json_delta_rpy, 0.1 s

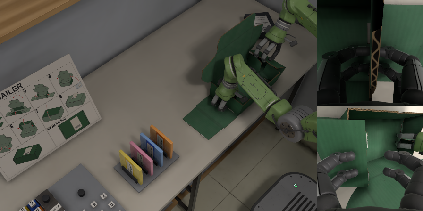R 529 -105 111, -1 52 -86, -2 86 52, 48, tips 18 -32 130, 18 32 131, -18 32 131, -18 -31 130. L 528 124 -3, 6 0 -100, -1 100 0, 0, tips 19 7 126, 18 -5 126, -18 -5 128, -18 7 128. Base. Camera 23 961 1237, 44 -41 -80, -68 -73 0

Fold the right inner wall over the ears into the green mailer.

{"right": {"position": {"x": 0.3, "y": -15.4, "z": 8.0}, "rotation": {"roll": 0.7, "pitch": 0.0, "yaw": 0.1}, "grip": 0.39}}
